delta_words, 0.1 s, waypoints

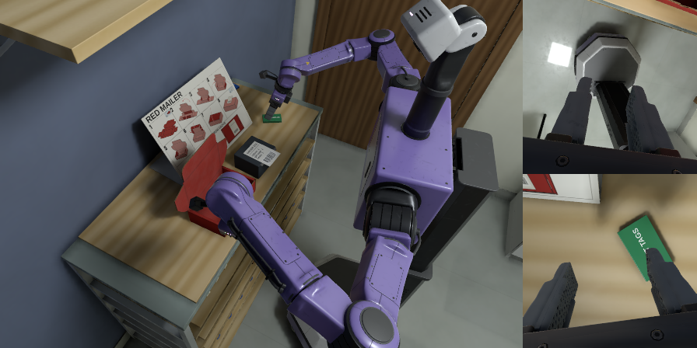R 59 965 1130, -29 95 9, 29 0 96, 69. L -31 775 467, 9 97 24, 35 -26 90, 36. Base. Camera 1927, 2 77 64, 100 -2 0

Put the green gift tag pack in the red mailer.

R right 14 down 19 away 37 ccw 17 L near 1 tipnear 1 B500500500
